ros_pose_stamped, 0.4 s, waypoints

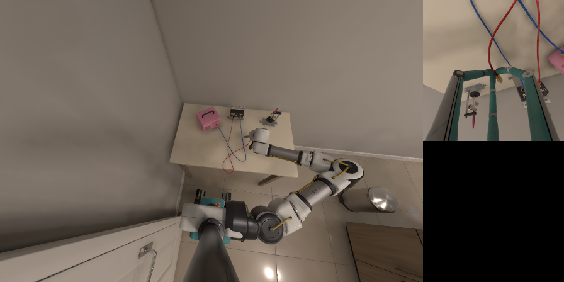R 574 -236 134, 44 -2 -90, 70 63 33, 2, tips 0 -5 198, 10 8 199, -4 0 197. Camera 59 -2 1079, 43 5 -90, 11 -99 -1
pose: {position: {x: 0.5744, y: -0.2356, z: 0.1338}, orientation: {x: 0.418, y: 0.880, z: 0.089, w: 0.208}}
gripper: {position: 0.0019}
thumb: {thumb_x: 0.0000, thumb_y: -0.0053, thumb_z: 0.1977}
index: {index_x: 0.0097, index_y: 0.0076, index_z: 0.1989}
middle: {middle_x: -0.0044, middle_y: 0.0004, middle_z: 0.1969}

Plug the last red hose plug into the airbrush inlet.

pose: {position: {x: 0.6241, y: -0.3406, z: 0.1356}, orientation: {x: 0.475, y: 0.870, z: 0.046, w: 0.124}}
gripper: {position: 0.0204}
thumb: {thumb_x: 0.0000, thumb_y: 0.0132, thumb_z: 0.1902}
index: {index_x: -0.0168, index_y: -0.0099, index_z: 0.1859}
middle: {middle_x: 0.0181, middle_y: -0.0106, middle_z: 0.1859}
